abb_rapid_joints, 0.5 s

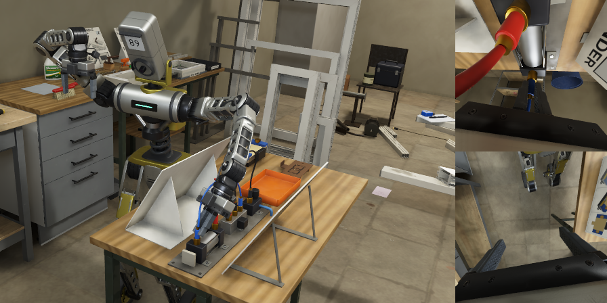R joints 152 43 -107 108 -40 102 -116, 298 -168 371, 0 0 -100, 0 100 0, 110. L joints -54 129 14 68 -9 35 116, 582 458 106, 55 -26 -79, 45 89 1, 13. Torso joints 409. Base. Camera 1749 922 865, -88 -30 -37, -35 93 7
T_ROB_R: MoveAbsJ [152.0,43.2,-107.2,108.3,-39.8,102.3,-116.2], vmax, fine, tool0;
T_ROB_R: g_MoveTo 110.0;
T_ROB_L: MoveAbsJ [-54.1,128.6,14.2,67.5,-9.1,35.4,116.4], vmax, fine, tool0;
T_ROB_L: g_MoveTo 13.1;
Set_torso [409.2];
Set_base [0.0,0.0,0.0];

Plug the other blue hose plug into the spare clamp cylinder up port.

T_ROB_R: MoveAbsJ [152.0,43.3,-107.3,108.5,-39.9,102.2,-116.2], vmax, fine, tool0;
T_ROB_L: MoveAbsJ [-54.2,128.4,14.4,67.5,-9.0,35.4,116.1], vmax, fine, tool0;
T_ROB_L: g_MoveTo 78.1;
